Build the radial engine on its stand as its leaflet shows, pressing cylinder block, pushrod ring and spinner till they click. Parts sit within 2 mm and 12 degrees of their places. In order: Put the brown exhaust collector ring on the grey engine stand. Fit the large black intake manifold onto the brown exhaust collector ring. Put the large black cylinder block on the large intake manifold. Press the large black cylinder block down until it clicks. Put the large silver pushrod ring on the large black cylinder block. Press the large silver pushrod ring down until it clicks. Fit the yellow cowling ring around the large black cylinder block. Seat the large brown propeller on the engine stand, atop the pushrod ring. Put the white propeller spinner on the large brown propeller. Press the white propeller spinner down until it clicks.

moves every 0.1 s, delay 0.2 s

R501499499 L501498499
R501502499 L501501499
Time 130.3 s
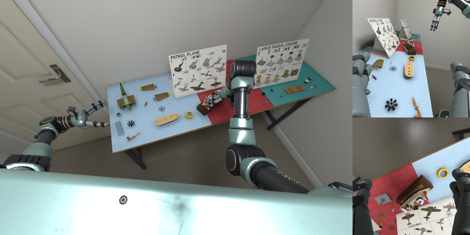C560 R561648353500600500400500507126t500425646i512574647m488574647e557617278 L410653345593507536536490407126t500575645i512426647m488426647e394608266

R501508499e500508501 L501507498e501509502
R501516498e500517501 L502515498e500518500
R501522498e500522500 L501522499e501522503
R501526499e500522500 L501526499e504521509
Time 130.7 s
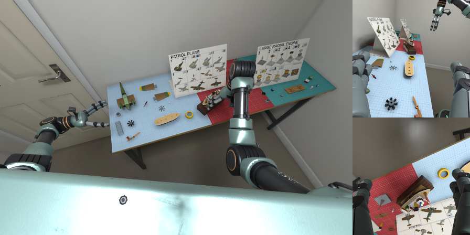C560 R561649353500600500400500507126t500425646i512574647m488574647e557616278 L411653345593507536536490407126t500575645i512426647m488426647e394607267

R501524499e500521500 L501523499e503521507
R501520499e500520501 L501519499e501520503
R501519499e500520501 L501518498e500521500
R501520498e500521501 L501519498e500521501
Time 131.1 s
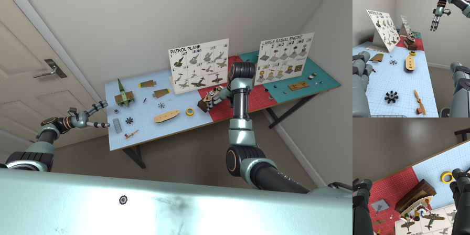C560 R561650353500600500400500507126t500425646i512574647m488574647e557616277 L411654345593507536536490407126t500575645i512426647m488426647e395607268

R501518499e500520502 L501518499e500521500
R501513499e500519503 L501513499e497521495
hold
R500500499
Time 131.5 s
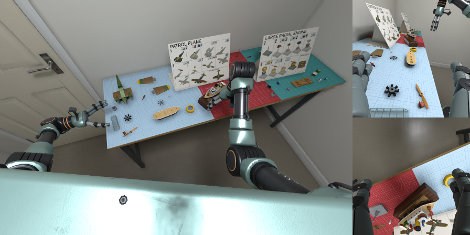C560 R561649353500600500400500507126t500425646i512574647m488574647e557617278 L411653345593507536536490407126t500575645i512426647m488426647e394608267

hold
hold
hold
hold
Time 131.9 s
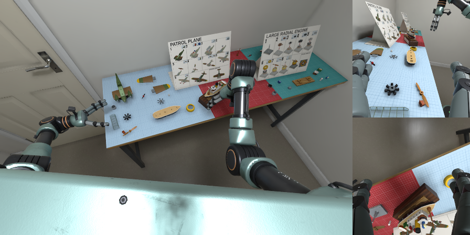C560 R561648353500600500400500507126t500425646i512574647m488574647e557617278 L410653345593507536536490407126t500575645i512426647m488426647e394608266

hold
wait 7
R504499496502505500500t500504500i500496500m500496500 L502498499500500501500
R506499494505511500500t500512500i500488500m500488500 L503498498499499503500
R510499490509519500500 L503497498497498505500
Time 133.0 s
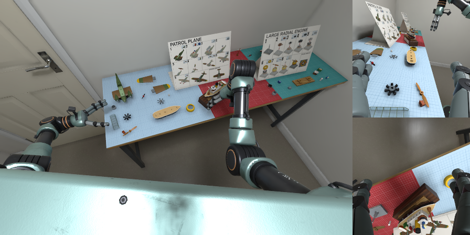C560 R561648353500600500400500507126t500425646i512574647m488574647e557617278 L410653345593507536536490407126t500575645i512426647m488426647e394608266

R513499487512525500500t500510499i500490499m500490499 L505496497496497507500
R516500485515529502500t500507499i500490499m500490499 L506495497496496508500
R517500485516531503500t500506500i500489500m500489500 L508494497495496510500
R517500485516532505500t500506500i500488500m500488500 L508493497494495511500
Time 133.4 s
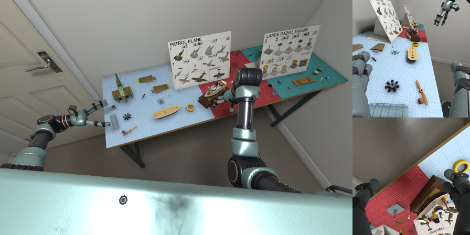C560 R565648349502599514407497537104t500439646i512560647m488560647e558621270 L412652345591516538540489409126t500575645i512426647m488426647e391608259

R517500485517531507500t500506500i500487497m500487497 L509494497494494511500
R517501484518531509500t500508500i500488493m500488493 L509494497494493512500
R517500484517531511500t500508500i500487486m500487486 L509494497494493512500
R517500485516530513500t500509498i500492489m500492489 L509494497494493512500
